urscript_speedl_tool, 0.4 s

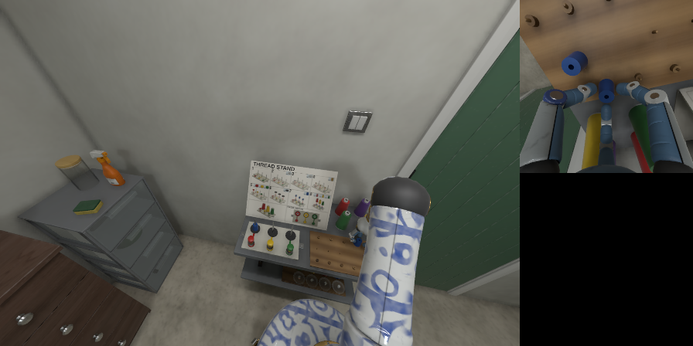R 453 739 404, 0 100 -1, -54 0 84, 34, tips 0 -25 147, 22 13 146, -22 13 146. Base. Camera 784, 0 65 76, 100 0 0

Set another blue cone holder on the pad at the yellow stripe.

speedl(in_tool([0.000, 0.001, 0.013, 0.00, 0.00, 0.00]), a=5)
rq_move(193)
set_thumb([0.000, 0.000, 0.000])
set_index([0.000, 0.000, 0.000])
set_middle([0.000, 0.000, 0.000])
set_base([0.000, 0.000, 0.000])
